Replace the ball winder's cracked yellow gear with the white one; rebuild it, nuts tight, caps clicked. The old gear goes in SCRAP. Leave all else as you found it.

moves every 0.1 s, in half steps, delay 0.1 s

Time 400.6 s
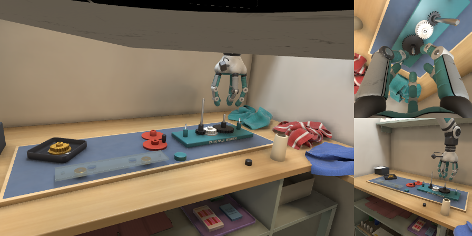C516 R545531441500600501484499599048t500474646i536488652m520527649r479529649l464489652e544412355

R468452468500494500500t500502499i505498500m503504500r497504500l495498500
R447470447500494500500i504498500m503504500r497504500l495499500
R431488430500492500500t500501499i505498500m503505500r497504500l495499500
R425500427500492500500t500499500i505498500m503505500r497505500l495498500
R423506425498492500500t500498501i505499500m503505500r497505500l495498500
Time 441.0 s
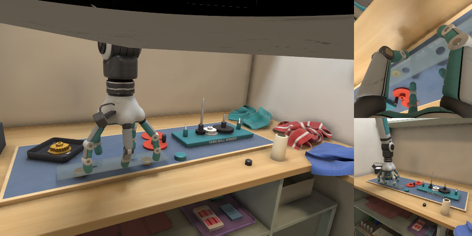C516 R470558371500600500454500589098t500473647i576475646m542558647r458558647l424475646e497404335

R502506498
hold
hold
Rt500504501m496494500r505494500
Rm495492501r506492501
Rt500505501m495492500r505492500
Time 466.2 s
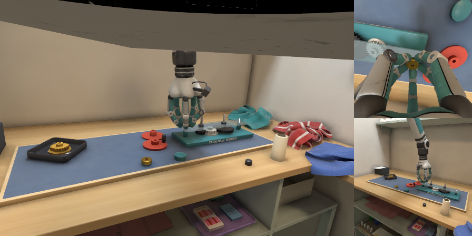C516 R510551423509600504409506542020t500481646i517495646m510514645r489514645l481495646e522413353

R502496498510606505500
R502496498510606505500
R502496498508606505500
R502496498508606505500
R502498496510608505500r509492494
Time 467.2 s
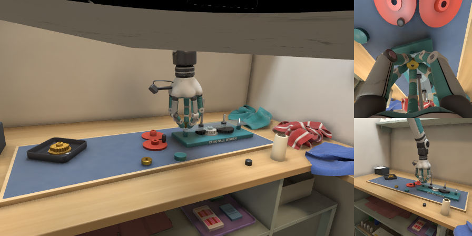C516 R510550423508600505574491567020t500482645i517495646m511515645r489515646l482495646e522413353

R500498498508606505500m492492494l514498493
R500498498510608503500
R500496498510608503500
R500496498510606505500
R500496498510606505500
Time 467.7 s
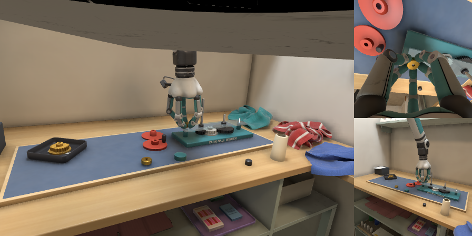C516 R510551423509600504596493474020t500482645i518495646m511515646r490515646l482495645e522413353

R500496498510606503500
R500496498506576504500
R500496500504532502500i485501493m490493494r507492495
R500496500
Rt500507497i486501494m491494495r506493496l511497495
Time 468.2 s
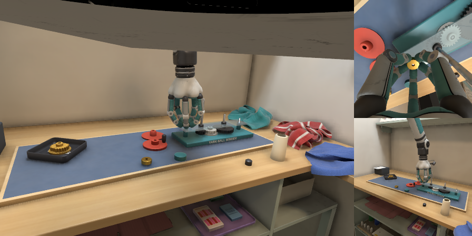C516 R510551423508600504554499416020t500482645i518494647m512514646r490515645l483495645e522413353

R500496500500500500500i487501494l511499495
R500496500500498500500t500503498i494500497m496497498r503497498l505499498
R500494498500496500500t500500499i500500499m501500500r500500499l500501500
R496488498500494500500i501500500r500501500l499500500
R494482496500492500500t500499500m500501500r500501500
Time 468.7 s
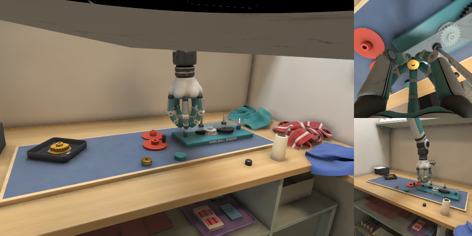C516 R510550423509600504555499416022t500480646i520494647m512515646r490515645l482495645e522413353

R496482494498464498500i500499499m499500499r499501500l499499500
R498488494494426496500t500497500i500499499m500501499r499501500l498499500
R502494498492402497500t500497500i503498499m501502499r498503500l497499500
R504498500492394497500t500497501m502503501r497503501l497498501
R504498498492394495500t500498501m501503501l497498501
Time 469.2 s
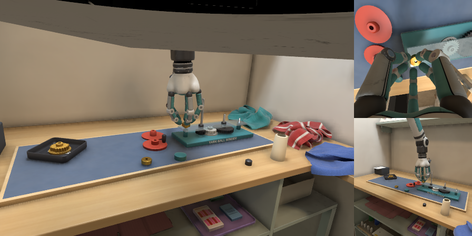C516 R508547422508600505587495451027t500478645i521493647m513517646r489517645l480495645e522411351

R502498498492394495500t500498501r498502501
R502498498490394495500
R502498498490394495500r499501500l499499500
R502498498492394497500
R502498498492394497500
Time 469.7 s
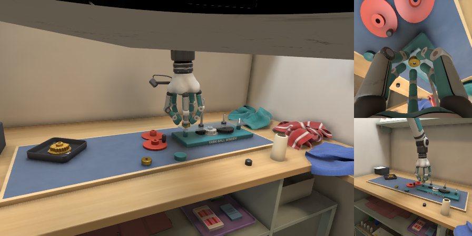C516 R508548422509600504589490545033t500476646i524492646m514520646r486520646l477493646e522411351

R504498498492394495500
R502498498490394495500
R502498498490394495500
R502498498492394497500
R502498498492394497500
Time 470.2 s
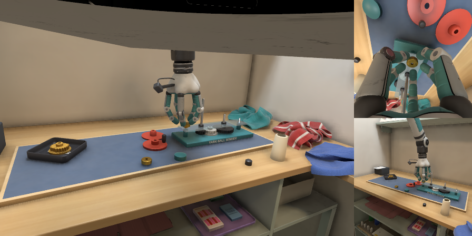C516 R508548422509600504511495599033t500476646i524492646m514520646r486520646l477492646e522411351

R502496500492394495500
R502498500492392495500
R502498498490392495500
R502498498490394495500
R502498498492394497500
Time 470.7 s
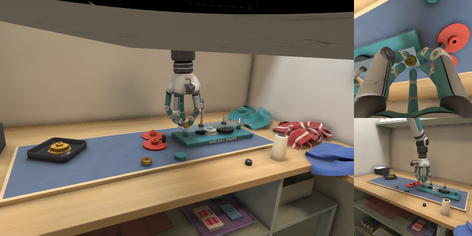C516 R508548422509600504423504563033t500475646i524492646m514520646r486520646l477492646e522411352

R502498498492394497500
R504496498492394495500
R502498498492394495500
R502498498492394495500
R502498498492394495500
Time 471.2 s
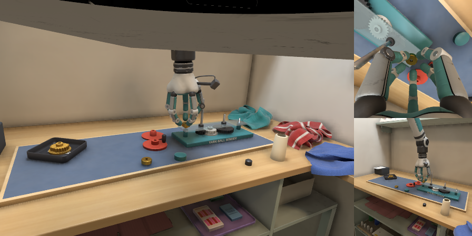C516 R508547422509600504405509471033t500475646i524492646m514520646r486520646l477492646e522411351

R502498498492394497500
R502498498490394497500
R504502500492412497500
R508514501496452498500
R510516501500484500500
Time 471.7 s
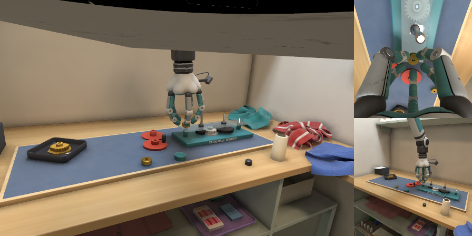C516 R508548422508600504467507406033t500475646i524492646m514520646r486520646l477492646e522411352

hold
R504500498
R502498498
hold
Rt500503500i498501500m498498500r501498500l501501500
R502500498500502500500t500505500i496501500m497496500r502496500l503501500
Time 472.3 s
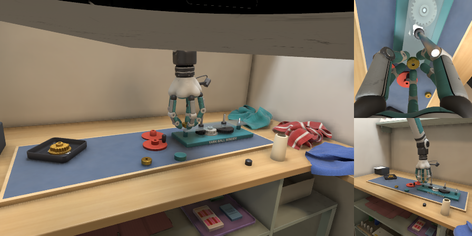C516 R509550423508600505474507404033t500476646i524492646m514520646r486520646l477492646e522413353

R502500498500504500500l503501501
R502500498500506500500t500505500i496501500m497496500r503496500l503501501
R502498498502524502500t500499500i496502500m498496500r503496500l504502500
R502498498506562504500t500501500i497501500m499499500r501499500l503501500
R502498498508594503500t500505497i495502497m496495496r502497497l505502497
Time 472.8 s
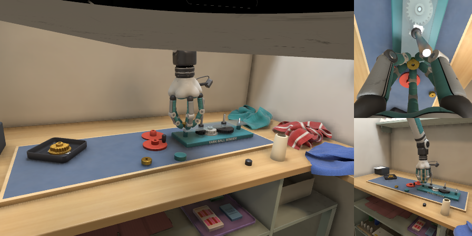C516 R510551423508600504460507408024t500479647i519494647m512516648r489515647l481494647e522413353

R502498500508606503500t500510496i491503495m493492494r505493495l509503495
R502498498510606505500t500512494i488504493m492489493r507489493l512503493
R500496498510606505500i489504494r506489494
R502496498508608505500t500510495m492491494r505489494
R502496498508608505500i490505494l511502494
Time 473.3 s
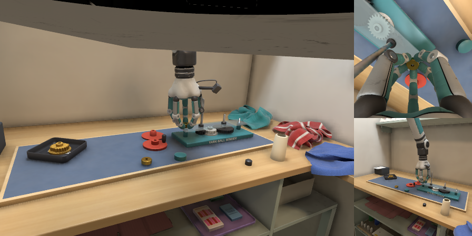C516 R510551423509600504402509481021t500481647i517493646m510514646r490515646l482495646e522413353

R502496498510606505500
R502496498510606505500
R502496498510608505500t500510494i492505495m494491494r505488493
R502496500508608505500
R502496498508606505500
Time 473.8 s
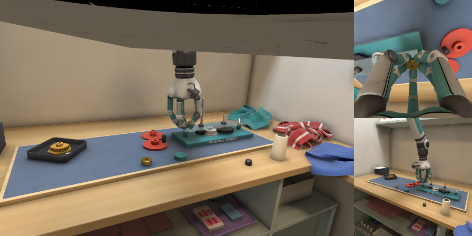C516 R510551423509600504431503572021t500481646i516494645m510515646r489515646l481495646e522413353

R502496498510606505500
R502496498510606503500i493504496l513501493
R502496498510606503500
R502496498510608505500
R502496498510608505500t500509496r505486492
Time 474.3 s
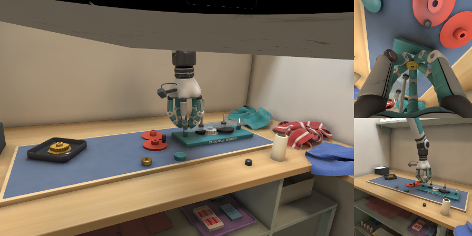C516 R509551423509600504521494597021t500482645i516494645m510515646r489516646l482495646e522414353

R502496498510606505500
R502496498510606505500
R502496498510606505500
R502496498508606505500
R502496496508608503500
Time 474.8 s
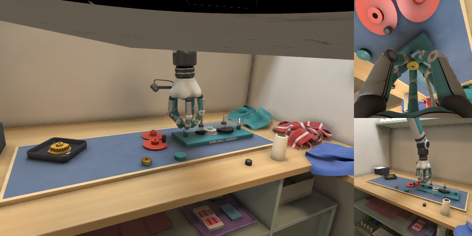C516 R510551423508600504593491535021t500482646i517495645m510515646r489516646l482495645e522414353

R502496496510608503500l511502495
R500496496510606503500
R500496496510606505500
R500496498510606505500
R500496498508596503500
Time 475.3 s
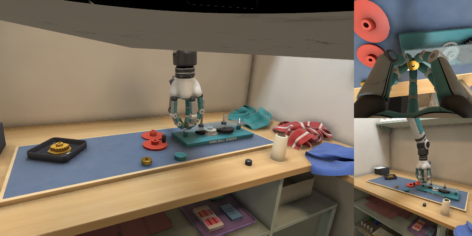C516 R510551423508600505581496441021t500481646i518495645m510515646r489516646l483495645e522413353

R500496498504558502500
R500496498502522500500
hold
hold
R500496498500496500500t500507496i494503497m495492495r503490495l507502496
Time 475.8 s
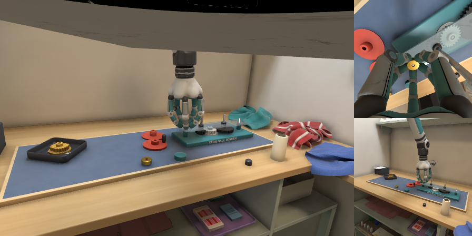C516 R510551423509600504554499416021t500481646i518494645m510515646r490515646l483494645e522414353

R500494496500494500500t500502499i498501499m499498499r501497499l502501499
R496486496500494500500t500499500i501500500m500501500r500501500l499500500
R494480494500486500500
R496482494496452498500i500500499m500500499r499501499l499500500
R498490496494416496500t500498500r499501500l498499500
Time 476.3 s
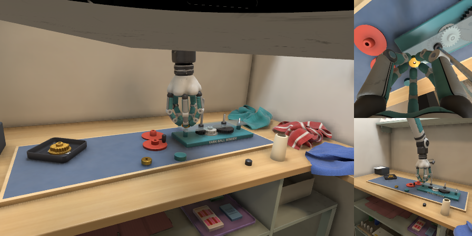C516 R509548422508600505562498421024t500480646i520494646m511517647r489516646l482494645e522412352

R502496500492396495500t500496500i503499500m503503500r497503500l496498500
R502498500492392495500t500496500m503503500r497503501l496499501
R502498498490394495500i503499501l497499501
R502498498490394497500i502499501l498499501
R504498498492394497500l498499501
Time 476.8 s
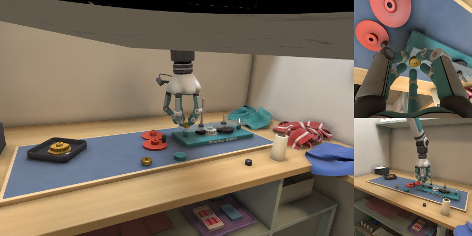C516 R508548422509600504599491505032t500476646i522493646m514520646r486519646l478493646e522411352

R504498498492394497500t500499500
R502496498492394495500
R502498498492394495500
R502498498490392495500
R502498498490392495500
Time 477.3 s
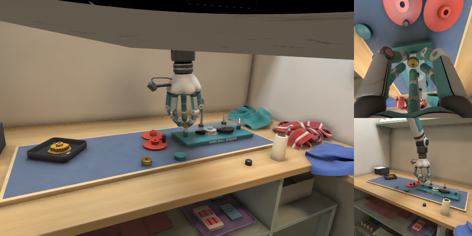C516 R508548422509600505550491586033t500475646i523493646m514520646r486519646l477492647e522411352

R502498498492394497500
R502498498492394497500
R502496498492394495500
R502498498492394495500
R502498498490394495500
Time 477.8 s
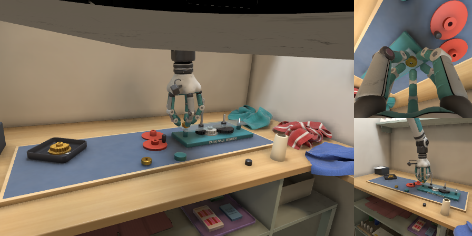C516 R508548422509600505456499590033t500475646i523493646m514520646r486519646l477492647e522411352

R504498498490394495500
R502498500492392495500
R502498498492392497500
R502498498492394497500
R502496498492394495500
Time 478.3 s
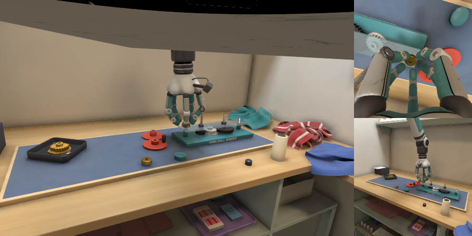C516 R508548422508600505401508512033t500475646i523493646m514520646r486519646l477492647e522411352

R502498498492394495500
R502498498490394495500
R502498498490394495500
R502498498492392497500
R502498498492392497500
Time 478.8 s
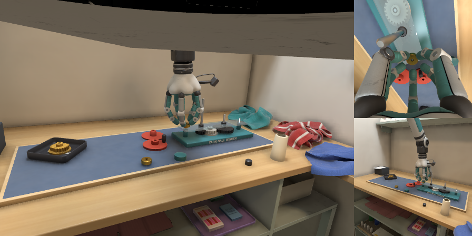C516 R508548422509600504436509424033t500475646i523493646m514520646r486519646l477492647e522411352

R504498500492400497500
R506508502496436496500
R510518501498474498500
R508514501
hold
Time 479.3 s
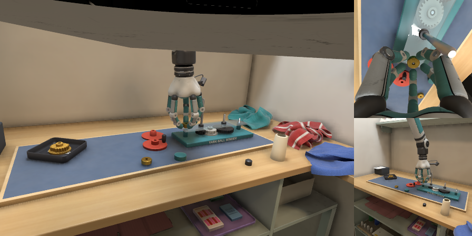C516 R509551423509600504490505401033t500475646i523493646m514520646r486519646l477492647e522413352

hold
hold
R502498496t500503500i497501500m499498500r501498500l503501500
R502498496502504502500t500504500i495501500m498496500r502497500l505502500
R502496498502506502500t500504500r502497500l505502500
R502496498500512500500t500504500i495502500m498496500r502496500l505502500
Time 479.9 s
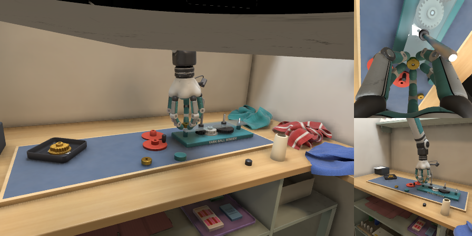C516 R509551423508600505489506401029t500477646i521493647m513519646r487518646l479493647e522413353

R502498498502546502500t500504500i500500499m497496500r502496500
R502500498508584503500t500501499i497501498m499499499r501499499l503501498
R502498496510604505500t500504498i491503496m496495497r504495497l507502496
R502498498508606505500t500508496i486506493m494492494r507491494l512503493
R502498498508606505500t500509495i485507492m493491494r507491494l514502492
